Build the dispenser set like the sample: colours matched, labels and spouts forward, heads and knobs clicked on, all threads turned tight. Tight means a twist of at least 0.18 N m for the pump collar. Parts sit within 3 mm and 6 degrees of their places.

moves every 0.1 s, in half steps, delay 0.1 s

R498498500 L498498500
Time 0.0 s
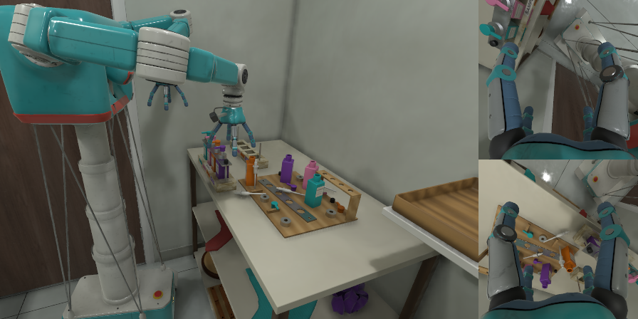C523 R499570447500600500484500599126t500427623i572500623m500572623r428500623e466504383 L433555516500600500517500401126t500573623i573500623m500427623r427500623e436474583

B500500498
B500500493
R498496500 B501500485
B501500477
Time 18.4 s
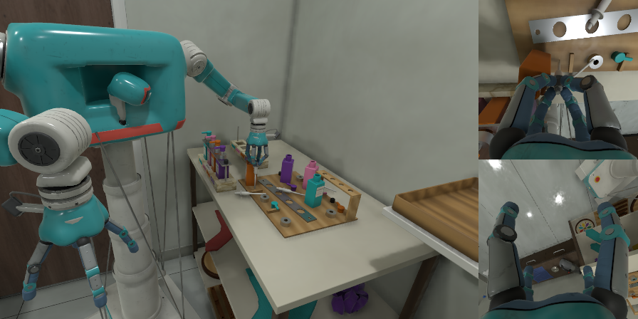C523 R446580328500600500575500566126t500427623i572500623m500572623r428500623e373520323 L524604487501600494592497461011t500512623i512500624m500488623r488500623e492547555

Lt500495500i499500500m500501500r501500500
Lt500498498i495500497m500505497r505500497
Lt500494496i489500493m500511493r511500493
Lt500491494i484500490m500517490r516500490
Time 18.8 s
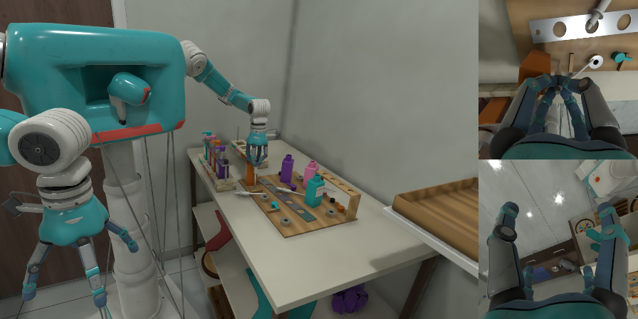C523 R446580328500600500575500566126t500427623i572500623m500572623r428500623e373520323 L524604487501600494592497461008t500511623i511500623m500490623r489500623e493547555

Lm500515491
L500494500i485500492m500514492r515500492
L500490500
L500474498
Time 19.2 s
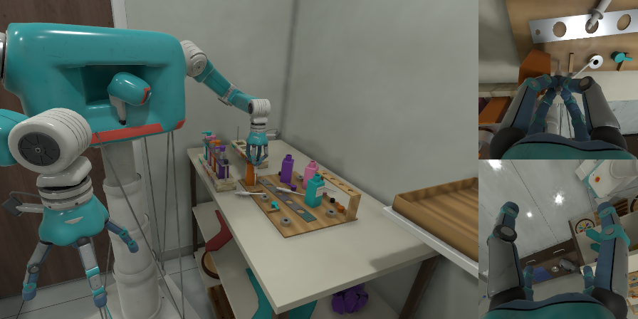C523 R446580328500600500575500566126t500427623i572500623m500572623r428500623e373520323 L524603487501600494592497461007t500511622i510500623m500490623r490500623e493547555

L500454498502500500500
L498434498506500501500
L498418498508500501500
L500406498508500501500e551438497
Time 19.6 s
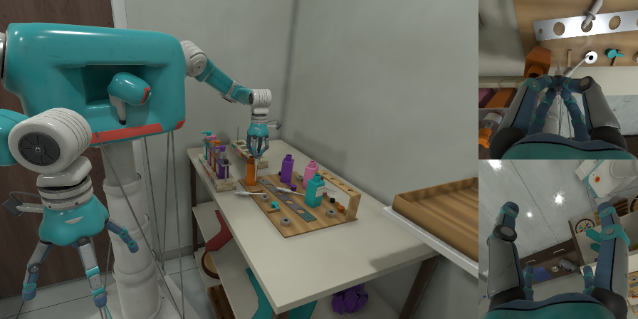C523 R446580328500600500575500566126t500427623i572500623m500572623r428500623e373520323 L524590486501600497592498461007t500511622i510500623m500490623r490500623e499542555

L500402500508500501500e558398504
L495412505e539396511
L491434515e508430514
L487460526e479468525
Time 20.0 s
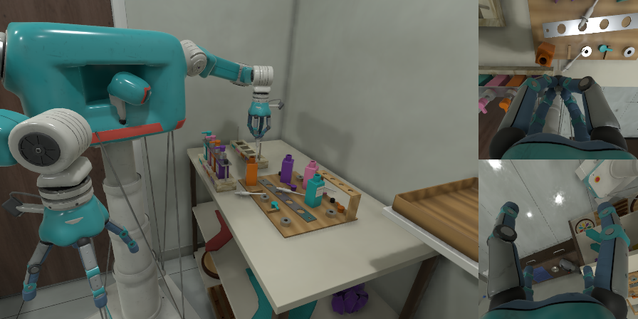C523 R446580328500600500575500566126t500427623i572500623m500572623r428500623e374520323 L524571487500600500592500461007t500511622i510500623m500490623r490500623e506523557

L483484540e462480528
L483496540e458488529
L489500528
L493500515
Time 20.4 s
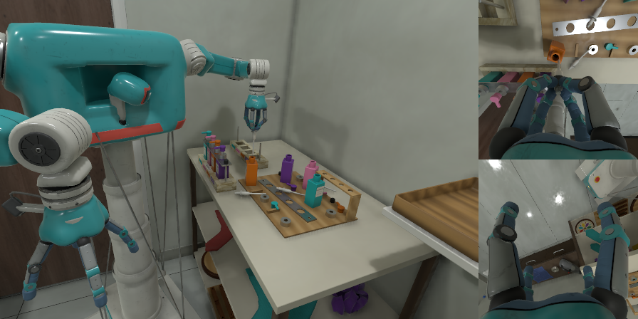C523 R446580328500600500575500566126t500427623i572500623m500572623r428500623e374520323 L521569494500600500592500462007t500511622i510500623m500490623r490500623e498521563

hold
L500498502
hold
hold
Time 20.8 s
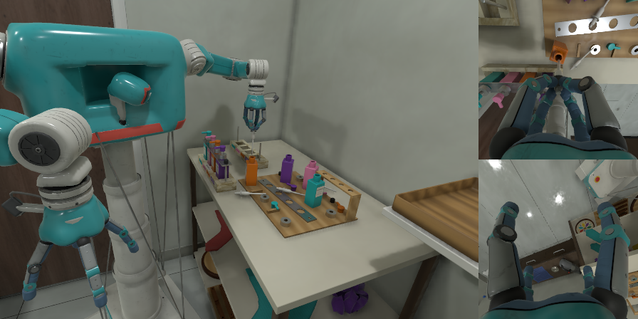C523 R446580328500600500575500566126t500427623i572500623m500572623r428500623e374520323 L521570495500600500592500461007t500511622i510500623m500490623r490500623e497521563

L500506500502500500500
L502514500504500499500
L502528500
L502540500502500500500
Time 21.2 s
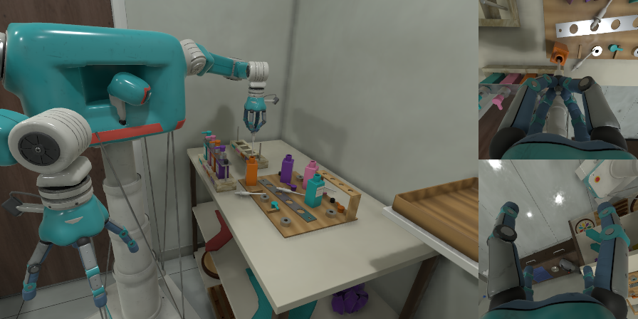C523 R446580328500600500575500566126t500427623i572500623m500572623r428500623e373520323 L521573495500600502592501461007t500511622i510500623m500490623r490500623e498521563

L500550500
L500556500
L500554500
L500548500
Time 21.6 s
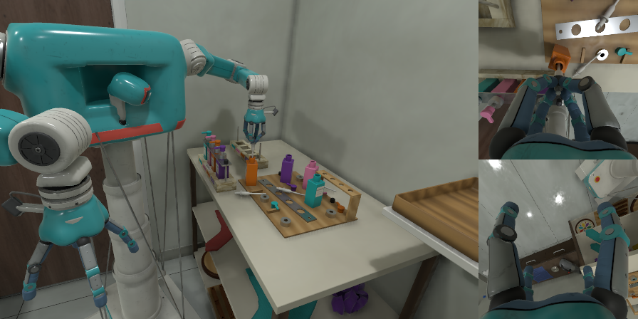C523 R446580328500600500575500566126t500427623i572500623m500572623r428500623e373520323 L521586495500600503592501461007t500511622i510500623m500490623r490500623e498524562

L500540500
L500530500
L500526500
L498524500
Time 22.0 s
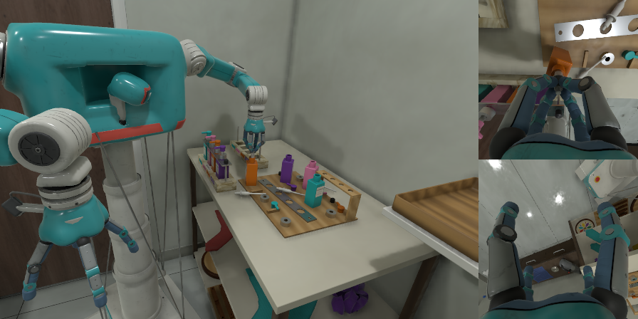C523 R446580328500600500575500566126t500427623i572500623m500572623r428500623e373520323 L521594495500600503592501461007t500511622i510500623m500490623r490500623e498528561

L498516502
L500510502
hold
hold
